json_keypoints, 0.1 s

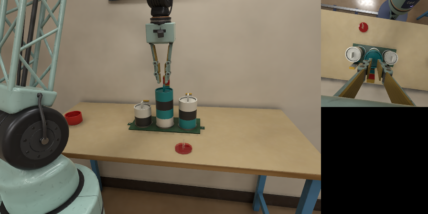R 538 -348 1038, 0 0 -100, 22 98 0, 22. Base. Camera -392 -301 1289, 92 -3 -39, -5 -100 -3
{"arm": {"points": [537.1, -347.8, 1158.3, 532.9, -368.6, 1038.4, 542.3, -327.7, 1038.3]}, "base": [0.0, 0.0, 0.000]}

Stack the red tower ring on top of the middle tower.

{"arm": {"points": [544.2, -314.6, 1169.5, 539.5, -335.1, 1049.5, 548.7, -294.1, 1049.5]}}
